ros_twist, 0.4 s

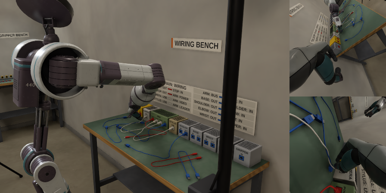R 730 268 39, 64 3 -76, -4 100 1, 0, tips 21 46 153, 24 72 155, 8 54 93. L 654 752 206, 37 10 -92, -27 96 -1, 15, tips 25 -34 133, 26 -83 135, 8 -54 93. Base. Camera -370 -1276 739, 58 77 -27, 80 -60 -2

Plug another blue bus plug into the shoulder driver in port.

right_twist: {linear: {x: 0.002, y: 0.001, z: -0.014}, angular: {x: 0.00, y: 0.00, z: 0.01}}
right_gripper: {position: 0.002}
right_thumb: {thumb_x: -0.002, thumb_y: -0.005, thumb_z: 0.000}
right_index: {index_x: 0.000, index_y: 0.000, index_z: 0.000}
right_middle: {middle_x: 0.000, middle_y: 0.000, middle_z: 0.000}
left_twist: {linear: {x: 0.000, y: 0.000, z: 0.000}, angular: {x: 0.00, y: 0.00, z: 0.00}}
left_gripper: {position: 0.015}
left_thumb: {thumb_x: 0.000, thumb_y: 0.000, thumb_z: 0.000}
left_index: {index_x: 0.000, index_y: 0.000, index_z: 0.000}
left_middle: {middle_x: 0.000, middle_y: 0.000, middle_z: 0.000}
cmd_vel: {linear: {x: 0.000, y: 0.000}, angular: {z: 0.000}}
